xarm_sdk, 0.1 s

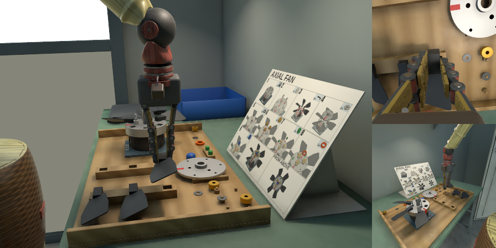R 527 -206 118, 1 7 -100, 99 -15 0, 19. Base. Camera 416 -909 387, 23 93 -28, 97 -24 -3
arm.set_servo_cartesian([527.0, -205.7, 118.0, -179.8, -4.2, 81.3])
arm.set_gripper_position(123)
base.move(0.0, 0.0, 0.0)

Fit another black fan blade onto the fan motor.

arm.set_servo_cartesian([518.5, -155.3, 133.0, -179.7, -3.8, 73.8])
arm.set_gripper_position(74)
